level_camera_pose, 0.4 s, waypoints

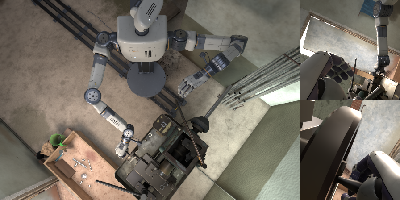R -183 1288 -170, 5 88 -48, -61 -35 -71, 0, tips 12 26 123, 20 31 93, 6 33 87, -9 30 82, -19 32 77. L 183 900 207, -24 80 -55, 89 40 20, 41, tips 15 -19 124, 21 -75 125, 4 -76 125, -12 -76 122, -27 -78 109. Camera 1408, 0 98 18, 100 0 0
R454822208505588452439465429000t500500500i500500500m500500500r500500500l500500500 L546725302476580445589540520041t500500500i500500500m500500500r500500500l500500500

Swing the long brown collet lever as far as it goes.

R452814206507588454439467428000t500502499m500500501l501500500 L544727301479581446593534516041m500499500
